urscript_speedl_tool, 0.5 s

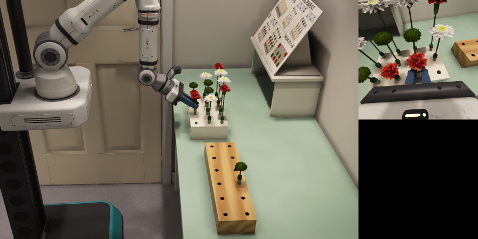R 76 843 1458, 83 56 -4, -5 0 -100, 13. Base. Camera 1750, 1 53 85, 100 -2 0

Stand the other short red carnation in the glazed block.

speedl(in_tool([-0.035, 0.000, 0.024, 0.00, 0.00, 0.00]), a=5)
rq_move(255)
set_base([0.000, 0.000, 0.000])
